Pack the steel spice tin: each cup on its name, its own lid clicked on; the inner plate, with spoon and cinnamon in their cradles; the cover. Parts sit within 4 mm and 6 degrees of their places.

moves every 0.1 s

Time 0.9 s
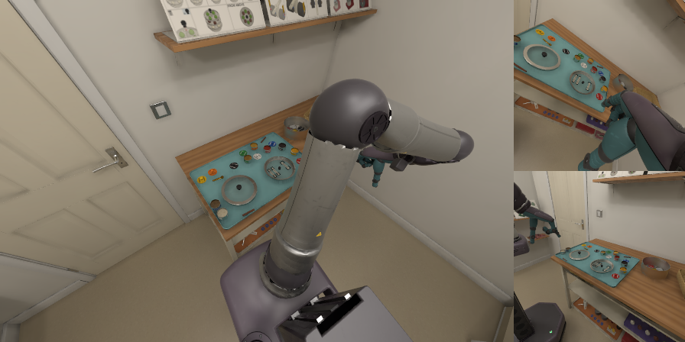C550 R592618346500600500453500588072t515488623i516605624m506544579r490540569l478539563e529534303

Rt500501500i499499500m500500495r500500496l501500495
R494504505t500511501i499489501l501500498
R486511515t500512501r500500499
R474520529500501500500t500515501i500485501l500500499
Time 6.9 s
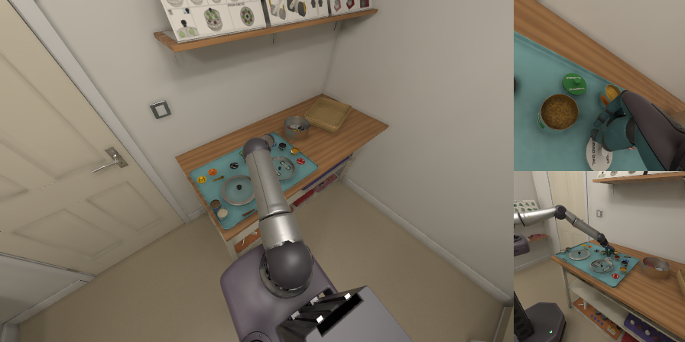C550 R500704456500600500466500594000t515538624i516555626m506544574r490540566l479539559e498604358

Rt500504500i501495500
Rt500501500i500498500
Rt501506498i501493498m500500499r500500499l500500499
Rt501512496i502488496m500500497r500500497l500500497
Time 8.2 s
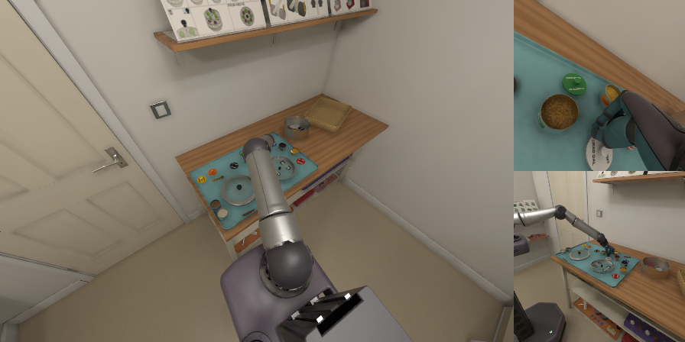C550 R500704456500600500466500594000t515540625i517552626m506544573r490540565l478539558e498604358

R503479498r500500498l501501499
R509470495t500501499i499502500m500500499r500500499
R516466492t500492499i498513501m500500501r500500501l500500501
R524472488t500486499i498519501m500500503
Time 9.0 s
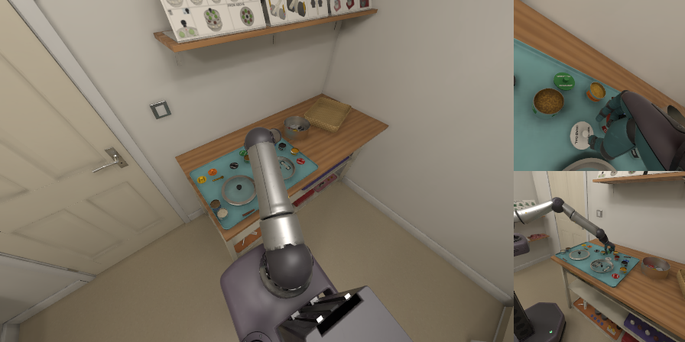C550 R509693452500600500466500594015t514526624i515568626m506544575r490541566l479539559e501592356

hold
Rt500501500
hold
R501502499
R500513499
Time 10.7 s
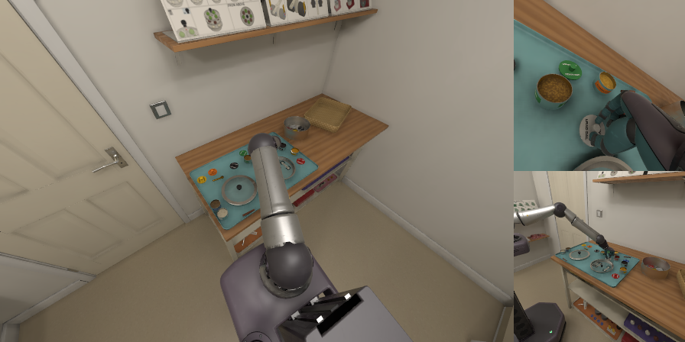C550 R509704452500600500466500594006t515532624i516563625m506544575r490541566l479539560e503599359

Rt500503500i500496500
Rt500503500i500496500
Rt500499500i501496500
Rt500502499i500497499m500500499
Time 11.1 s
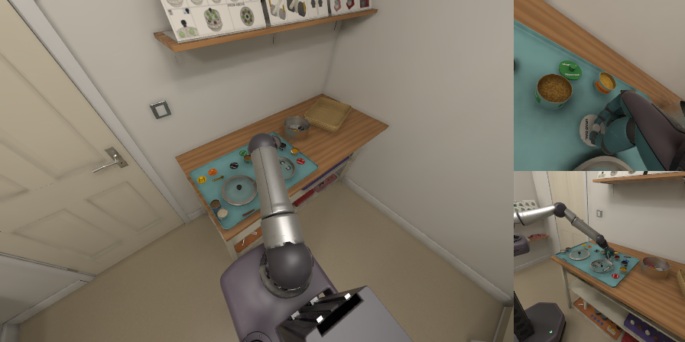C550 R509704452500600500466500594004t515533624i516560626m506544575r490541566l479539560e503599359

Rt500507498i501493497m500500497r500500498l500500498
Rt501513496i501490496r500500497
Rt501512497m500500497l501500497
Rm500500497r500500497
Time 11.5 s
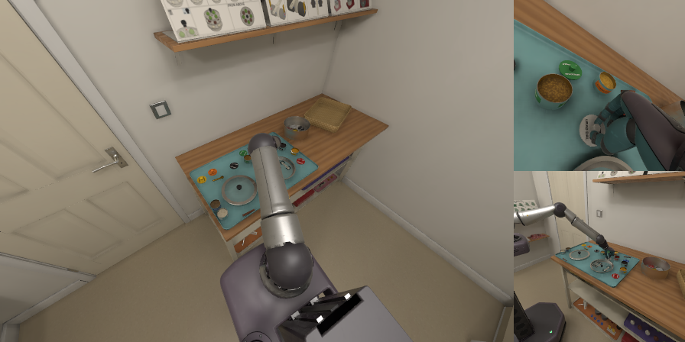C550 R509704452500600500466500594002t515534624i516559625m506544572r490541563l479539557e503599359

Rm500500497r500500497l501501498
Rm500500497l501500498
Rm500500497r500500497l500500498
hold
Rm500500497r500501497l500500498
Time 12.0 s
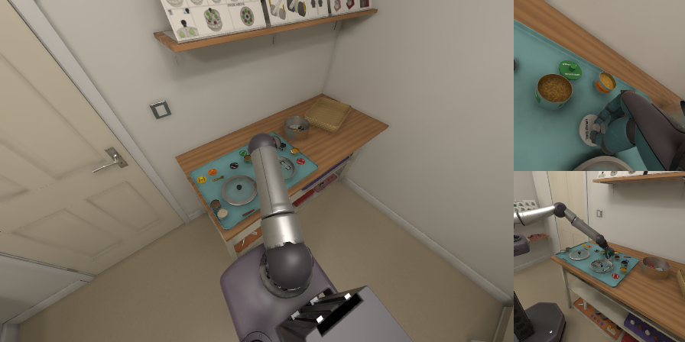C550 R509704452500600500466500594002t515534624i516559625m506544567r490540559l479540554e503599359

R500496499
R500483499m500500497l500501498
R499469497m500500497r499501498
R495455488500498500500e489463488
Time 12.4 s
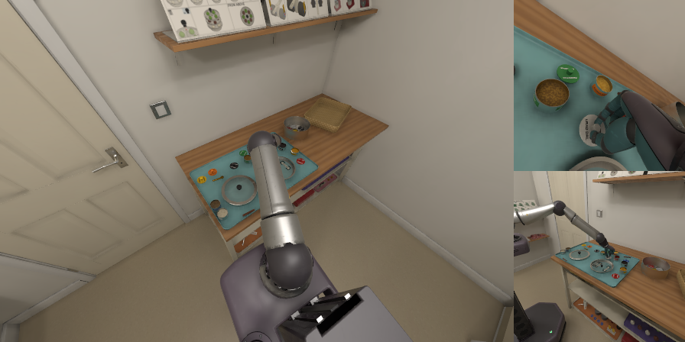C550 R509699452500600500466500594002t515535624i516559625m507544564r490542557l479541552e503597358

R488452475500495500500e487453483
R480461459499490500500m500501499r500501499l500501499
R473476446499487500500
R469488438499484500500
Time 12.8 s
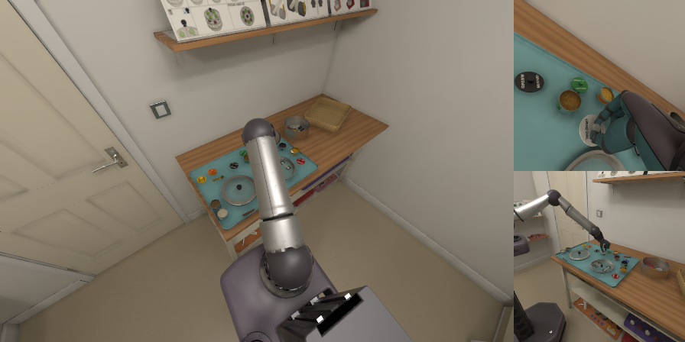C550 R503688440500600500457500590003t515535624i516559625m507545563r490543556l478542551e500581352

R467495435500482500500
R466497434500482500500e501463479
R466498433500482500500
R466499433499482500500
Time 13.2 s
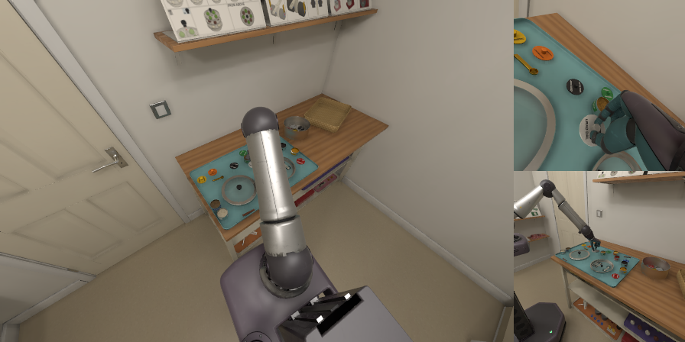C550 R492687420500600501440500580003t515535624i516559625m507545562r490543556l478542551e501568345

R466499433499482500500
R466499433499481500500
R466498433500481500500
R467498433500482500500e492481481
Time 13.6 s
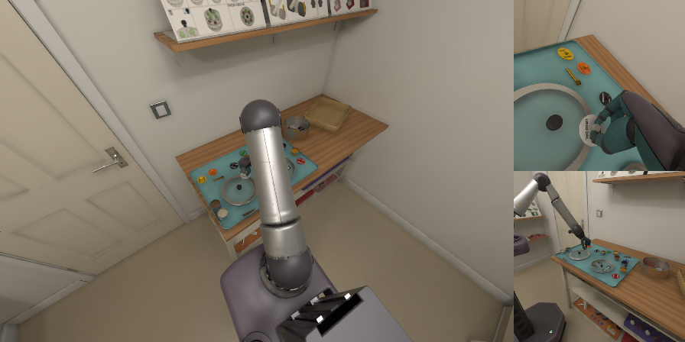C550 R481687400500600500426500567003t515535624i516559625m507545562r490543556l478542551e501560339

R467498434500482500500
R467498434499482500500
R467498434499482500500
R467498434499482501500
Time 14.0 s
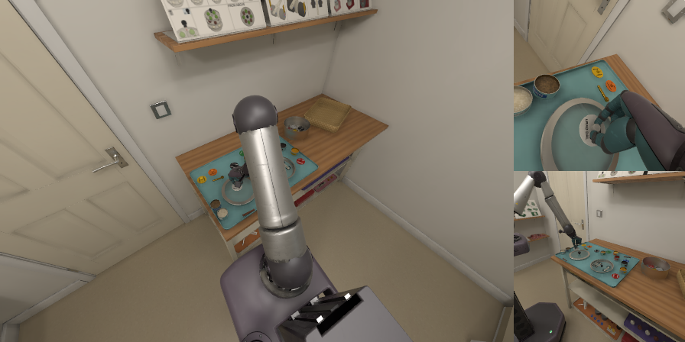C550 R471686379501600500414500551003t515535624i516559625m507545562r490543556l478542551e497555333

R467499433499482501500
R467499434500482500500
R468499435500482500500
R470498440500484500500
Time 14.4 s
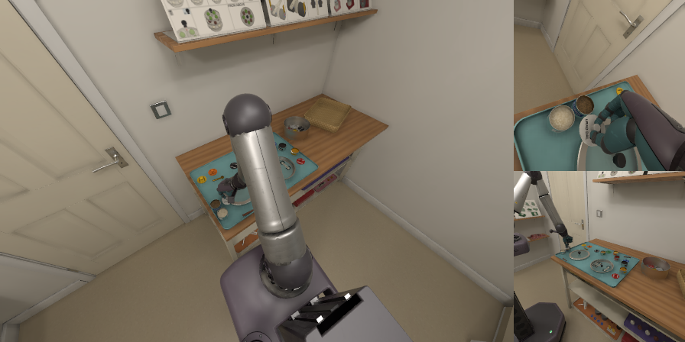C550 R460686359500600501406500534003t515535624i516559625m507545562r490543556l478542551e493551328

R475498449499486500500
R484498465
R492499481
hold
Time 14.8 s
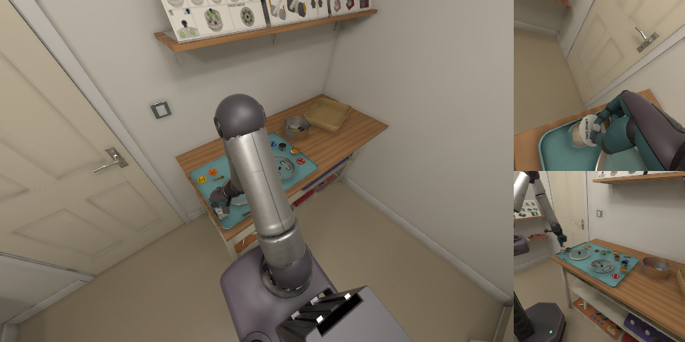C550 R455686349501600500403501524003t515535624i516559625m507545562r490543556l478542551e490549324

hold
hold
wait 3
R501500501t502511496
hold
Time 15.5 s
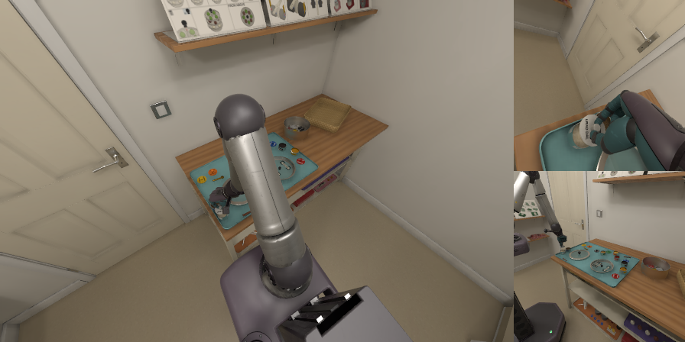C550 R454686348500600500403501524002t515535624i516559625m507545562r490543556l478542551e490549324

hold
hold
R502501500
R503510500
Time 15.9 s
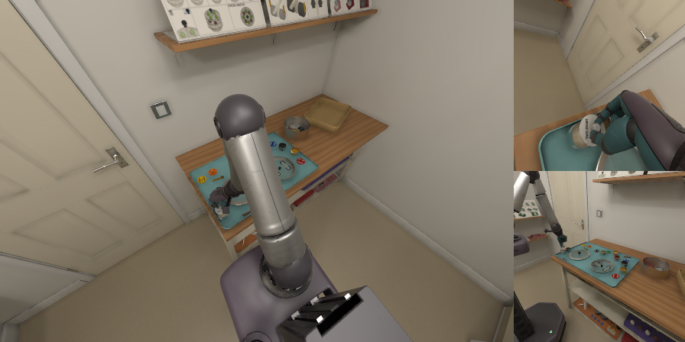C550 R454686349500600500403500524002t516535624i516559625m507545562r490543556l478542551e490549324

R503520501
R503526501
R502526500501499500500
R502521500
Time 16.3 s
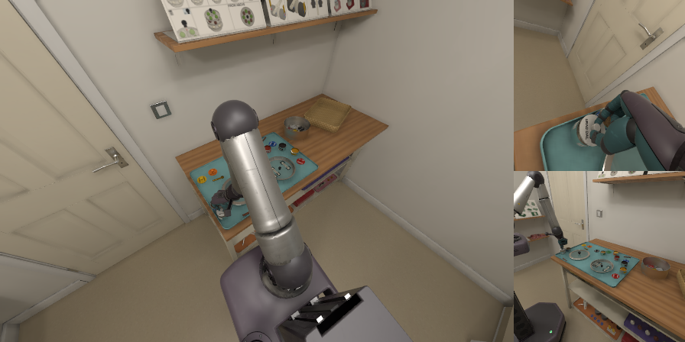C550 R455693349501600500403501524002t516535624i516559625m507545562r490543556l478542551e487555329

R501517499
R501514499
R501513499e489513506
R502511499e490511504
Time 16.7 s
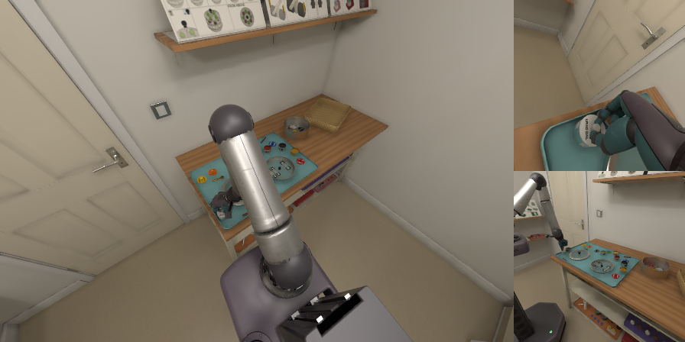C550 R454697350500600501403500524003t516534624i516558625m507545562r490543556l478542551e484559332

R502509499t501510497e491508502
R502497499e494498493
R502482499e502485484
R501463499
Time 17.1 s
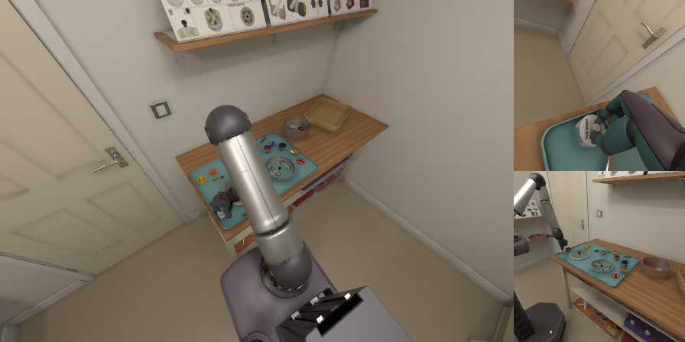C550 R455695349500600500403500523003t516534624i516559625m507545562r490543556l478542551e483558329

R501444499
R502439498
R502445499
R502462500
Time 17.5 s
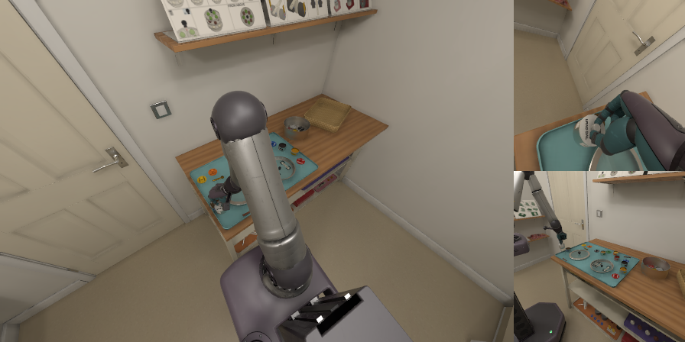C550 R455677349500600501403500524003t516534624i516559625m507545562r490543556l478542551e490545317

R501479500
hold
hold
hold
hold
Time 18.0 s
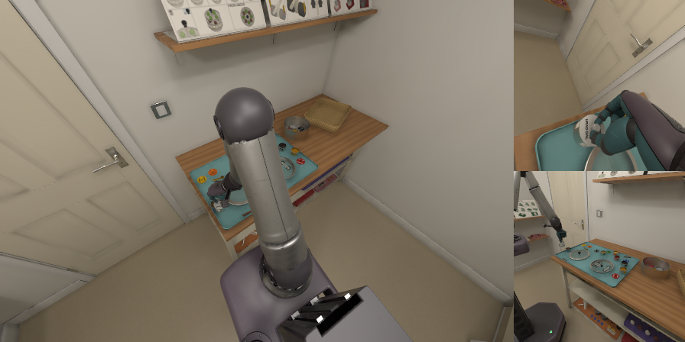C550 R455674349501600500403500524003t516534624i516559625m507545562r490543556l478542551e493541313

B501498500
B502493501
B505485503
B508476504
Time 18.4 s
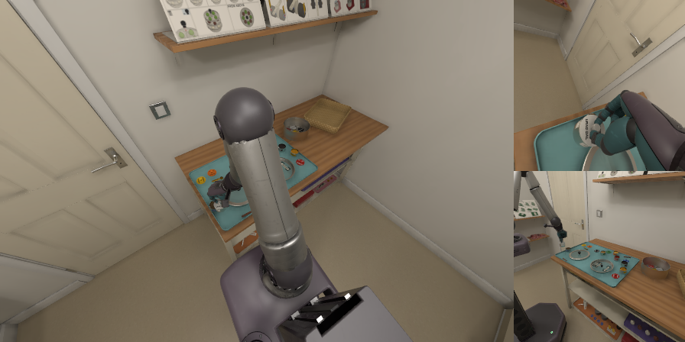C550 R455674350501600501403501524003t516534624i516559625m507545562r490543556l478542551e493541313

B511468505
B513460506
B515454508
B517448509
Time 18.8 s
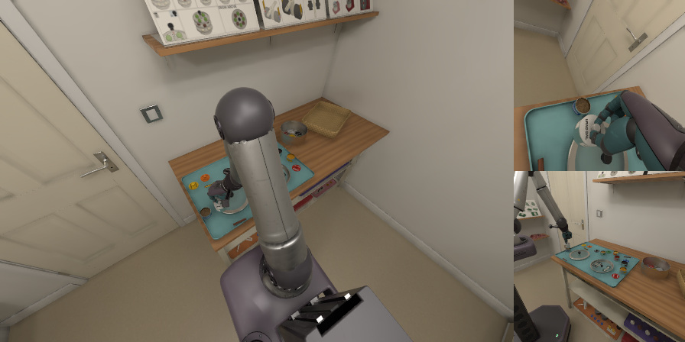C550 R455674349501600500403501524003t516534624i516559625m507545562r490543556l478542551e494541314

B519443510
B521438510
B522434511
B522431511
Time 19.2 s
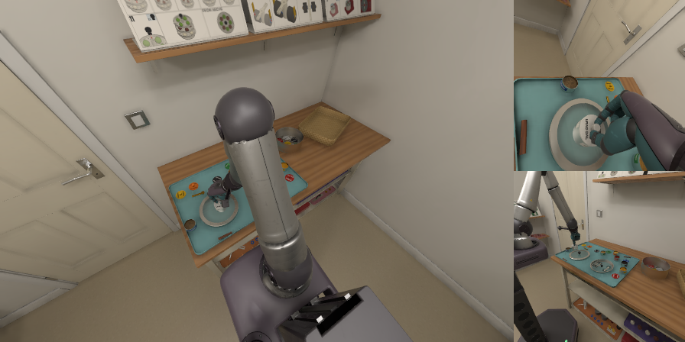C550 R455674349501600500403501524003t516534624i516559625m507545562r490543556l478542551e493541314

B523430511
B523429511
B524430512
B523431512
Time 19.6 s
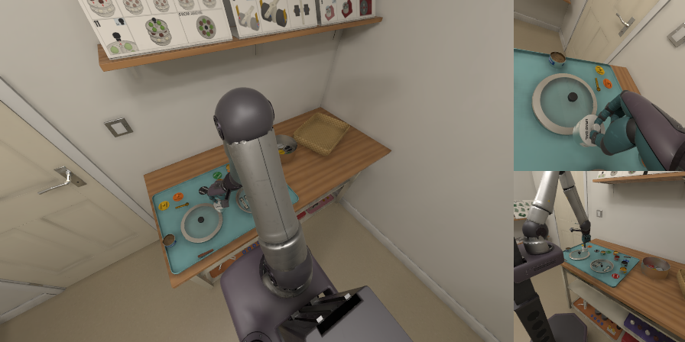C550 R455674349501600500403500523003t516534624i516559625m507545562r490543556l478542551e491541311

B522434511
B521436510
B520441510
B518446509
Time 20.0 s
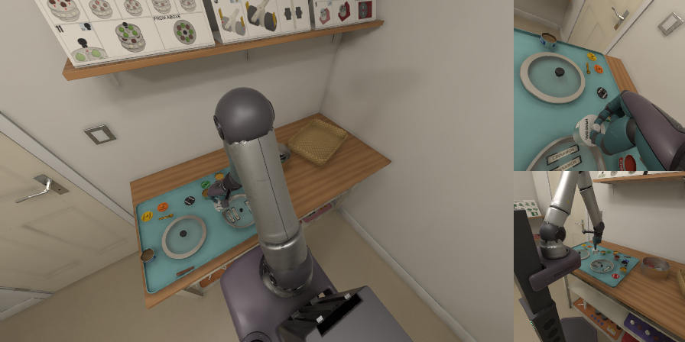C550 R455674349500600500403500523003t516534624i516559625m507545562r490543556l478542551e491541311

B516452508
Rt500509498i502489497 B514458507
B511465506
B509473505
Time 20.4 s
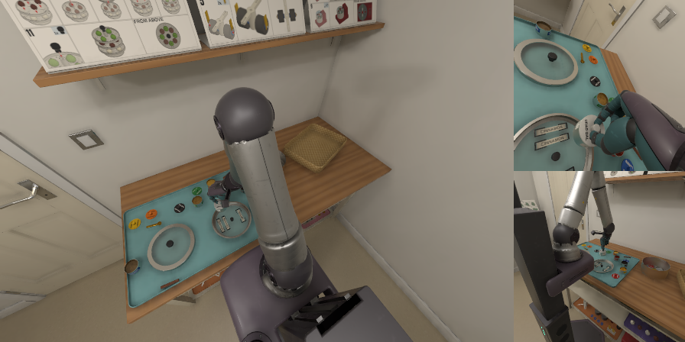C550 R455674349500600500403500523003t515534624i516558625m507545562r490543556l478542551e493541313

B506481503
B504489502
Rt501511496i501491496
hold
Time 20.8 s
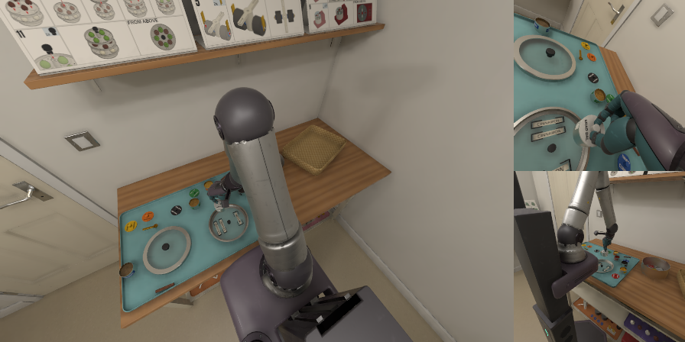C550 R455674349500600500403500523003t515534624i516558625m507545562r490543556l478542551e493541313

hold
hold
Rt502509498i502490497
hold
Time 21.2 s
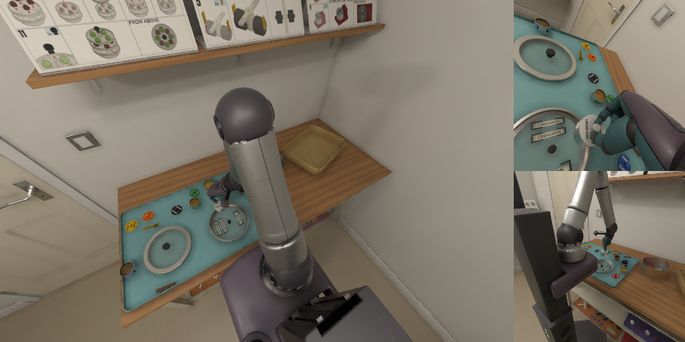C550 R455674349501600500403500524003t515534624i516559625m507545562r490543556l478542551e493541313

hold
hold
R510499512500501500500
R519498526500503500500
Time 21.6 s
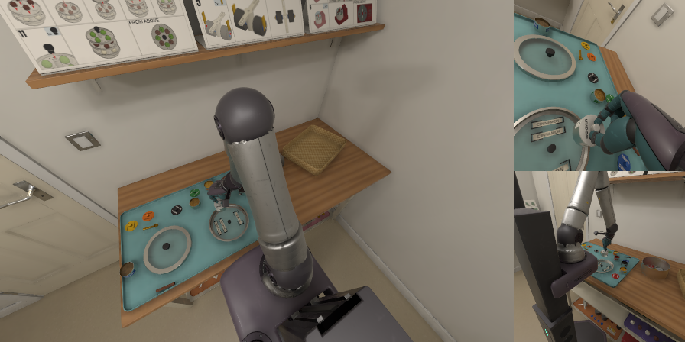C550 R456674351501600500403501524003t516534624i516559625m507545562r490543556l478542551e493541314

R530498543500504500500
R537498553500505500500
R542498559500506500500
R544498562500506500500
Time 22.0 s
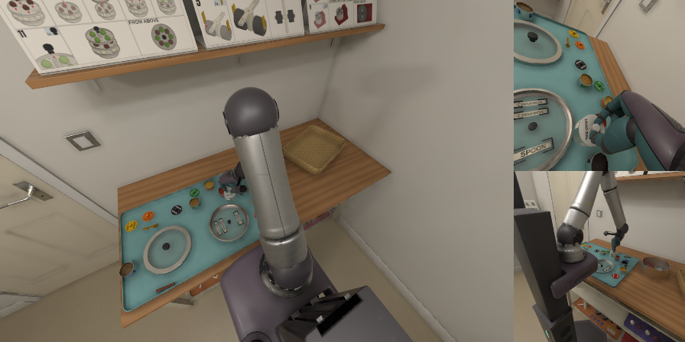C550 R467674367501600500404501529003t516534624i516559625m507545562r490543556l478542551e496544319

R545497563500507501500
R545497563500506500500e507519529
R545497563500507500500e507521529
R544497563500506500500e507523530
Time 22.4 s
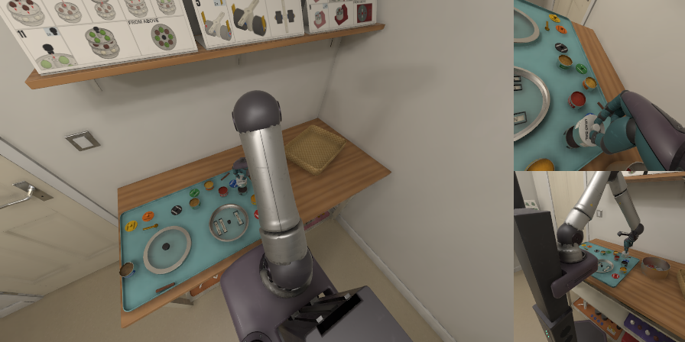C550 R480673386500600500407500536003t516534624i516559625m507545562r490543556l478542551e498550328

R544498563501507500500e510526531
R544498563501506500500e512528532
R544499563501506500500e514531532
R544500563500506500500e515534533
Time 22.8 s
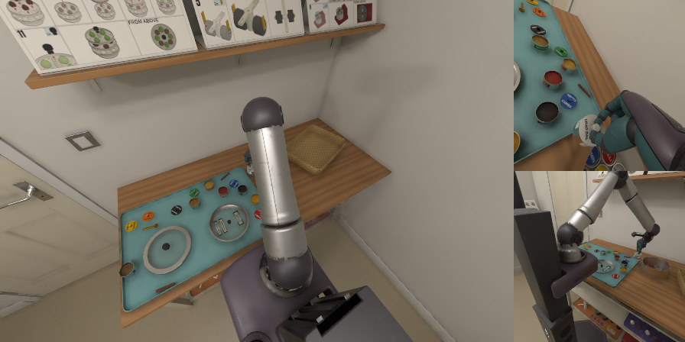C550 R494673406500600500409500542003t516534624i516559625m507545562r490543556l478542551e502558337

R544500563500507500500e517536533
R543500563500507500500e519539532
R543500563501507500500e522542531
R542501562501506500500e525547530
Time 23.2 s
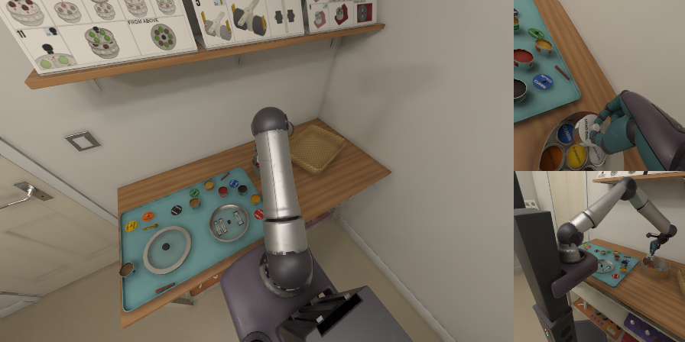C550 R507673426500600499413500548003t516534624i516559625m507545562r490543556l478542551e507569347

R540500557501506500500e526547528
R535500549501505500500e525544523
R523499533
R513499517
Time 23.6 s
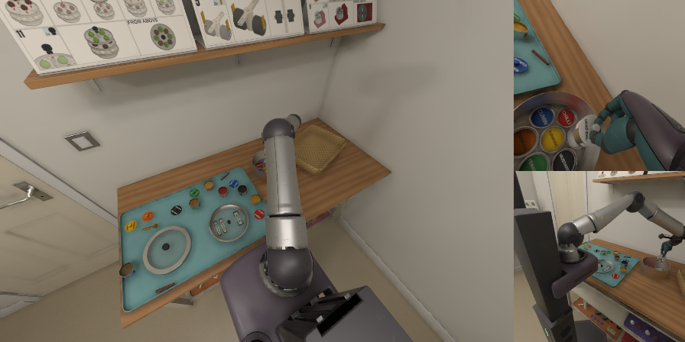C550 R518674441500600499415500553003t516534624i516559625m507545562r490543556l478542551e515583355

hold
R501498501
Rt502510497
hold
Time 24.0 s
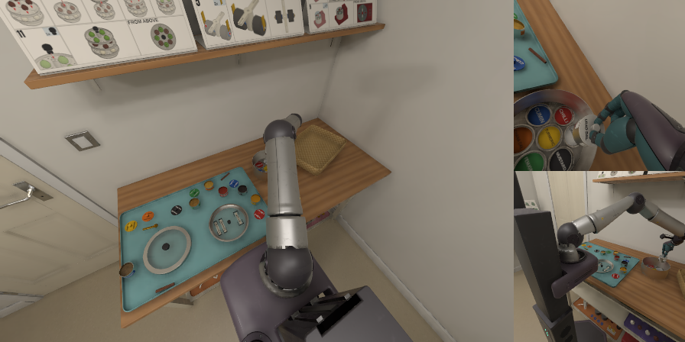C550 R518673442500600500415500553003t516534624i516559625m507545562r490543556l478542551e516585355

hold
hold
R497512504
R495526509
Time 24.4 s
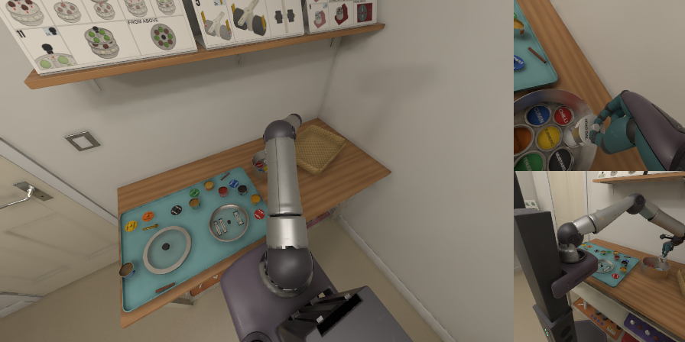C550 R518675443500600500415500553003t516534624i516559625m507545562r490543556l478542551e516585356

R494543510
R496551508
R498547503
R499538501
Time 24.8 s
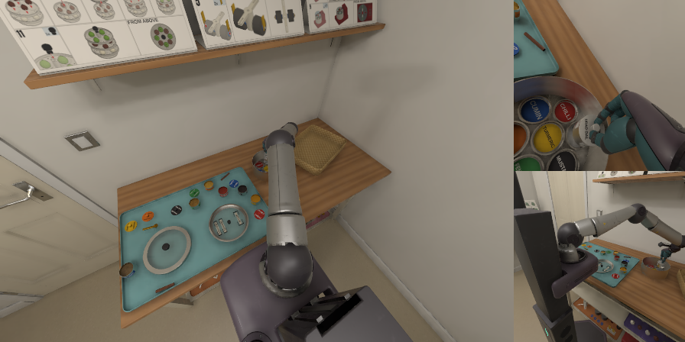C550 R517690445500600500415500553003t516534624i516559625m507545562r490543556l478542551e518596359

R499528499
R499521499
R500513499
hold
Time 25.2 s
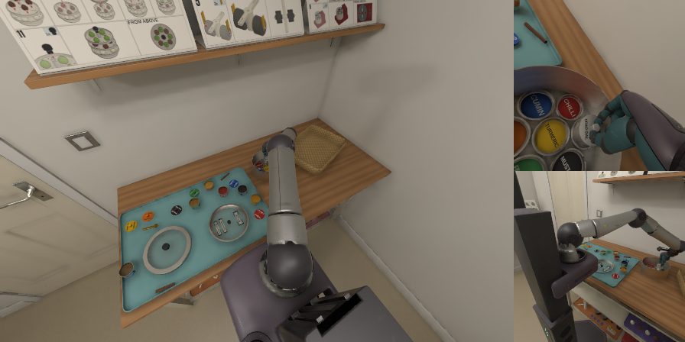C550 R517696446500600500415500553003t516534624i516559625m507545562r490543556l478542551e519602360

hold
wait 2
R500499499t501506498i501494498
R500496499t500501500i500499500
Rt500498500i500502500
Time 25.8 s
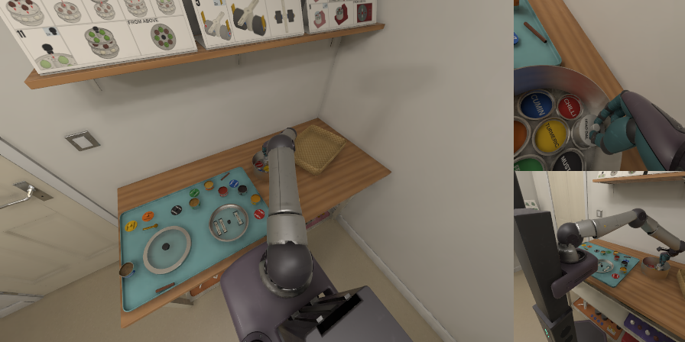C550 R517696446500600500415500553004t516533624i516559625m507545562r490543556l478542551e519602360

Rt500496500i500504500
Rt500494500i499506500m500499502r500499502l500499501
R500497498i499506500m500501504r500497503l500500503
Rt499496500m500498507r500498506l500499503
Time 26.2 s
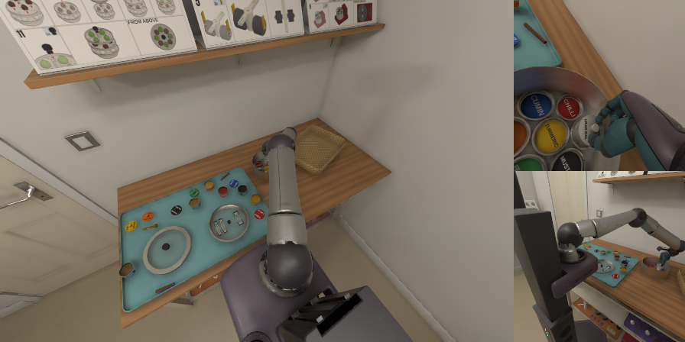C550 R517696446500600500415500553013t516528624i516566625m507545565r490541558l478541553e519602360

Rm500499504r500499504l501499506
Rm500499507r500500503l501498505
Rm500500507r500501504l500500503
R499499498r500500504l500500502
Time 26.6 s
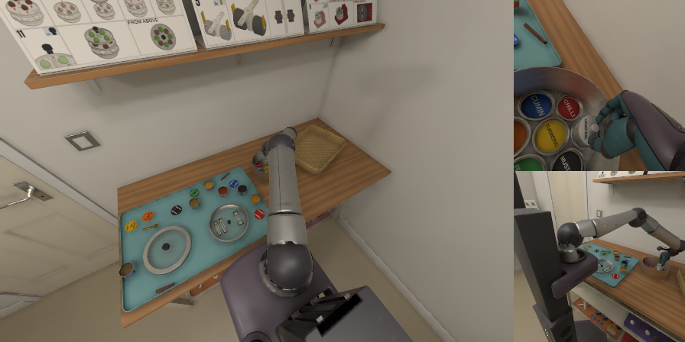C550 R517695446500600500415500553014t515527624i516567625m507543573r490540563l478540558e519601360

Rm499501504
Rm499501502r500500502
R499500498
Rl501499501
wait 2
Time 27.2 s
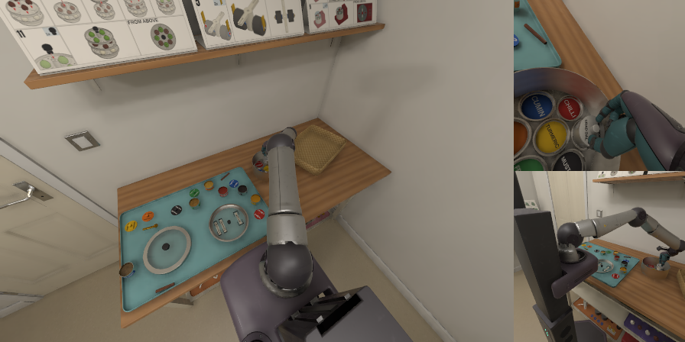C550 R516695445500600500415500553014t515526624i516567625m506544576r490540566l479539560e519601360

R500484498e494492499
R498469497t500501500m500500499
R488454491t500505499i500495499m500500498r500500499l500500499
R475451483t501509498i501491498m500500497r500500497l500500497
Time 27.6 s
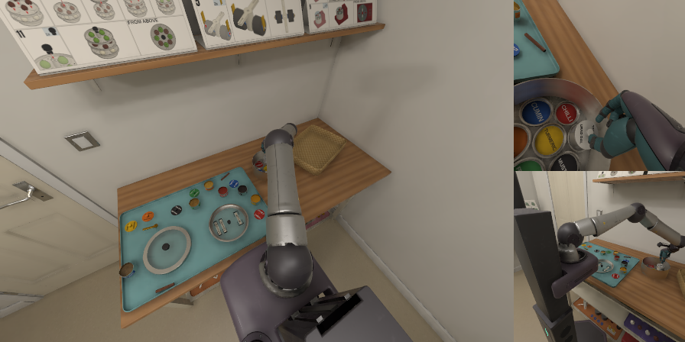C550 R515687444500600500415500553011t515529624i516565625m506544574r490540566l479539559e517596359

R459462473t500499500i499500500m500500499r499500500l500501500
R446477465m500500501r500500501l500500501
R439490460e461460478
R436496457e461465477
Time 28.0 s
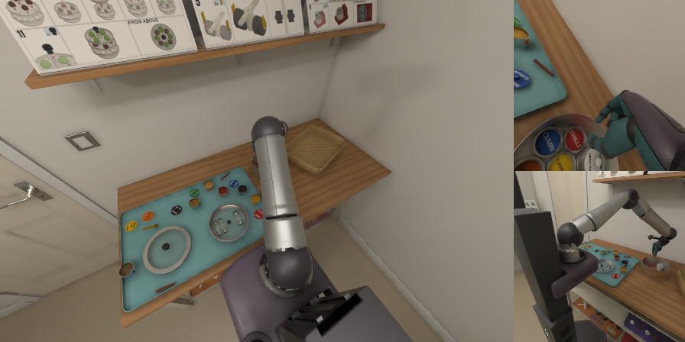C550 R499679435500600501415500553013t515527624i515566625m506544575r490540566l479539560e507580353

R435498457e462469476
R435499456e465473476
R435501457500499500500i500501500e468476476
R435502457e470480477
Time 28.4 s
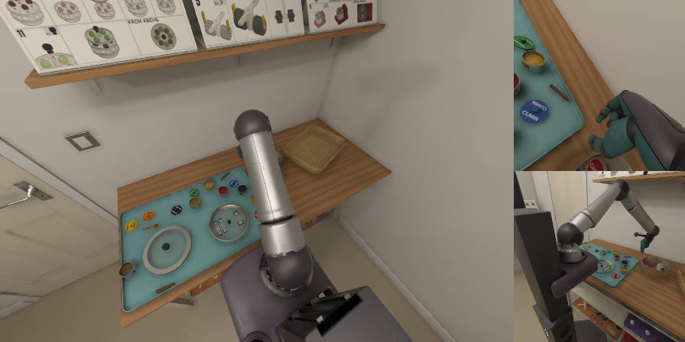C550 R479679422500600501415500553013t515527624i515566625m506544575r490540566l479539560e496570345

R435503457e471483478
R436504457e472485478
R436505457e473488479
R437505457e474491479
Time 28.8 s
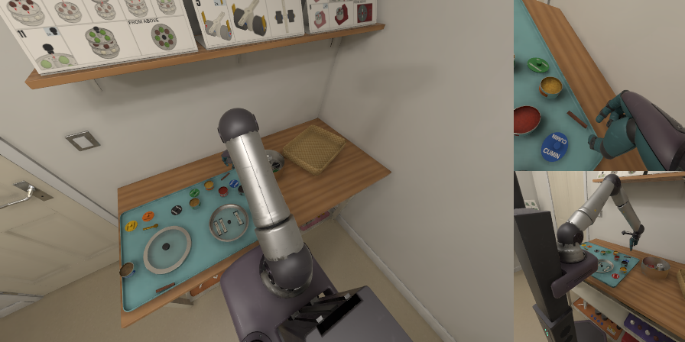C550 R458681409500600500415500552014t515527624i515566625m506544575r490540566l479539560e487565338

R436506457e474493480
R436506458500499500500e474495480
R436506458e474497481
R436505458e473500481
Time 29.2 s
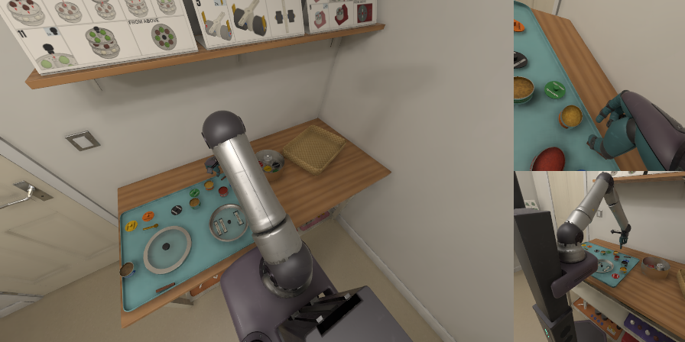C550 R438683396500600500414500552014t515527624i515566625m506544575r490540566l479539560e479563332

R437505457e473501480
R436505457e472503480
R437505458e472505480
R436506458e471507479
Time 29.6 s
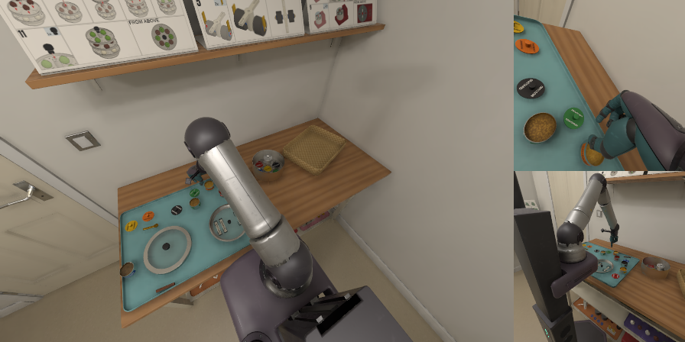C550 R418685383500600500414500552014t515527624i515566625m506544575r490540566l479539560e471563326

R437506458e469510478
R436506458e467512475
R436505458500499501500e464514470
R436505458
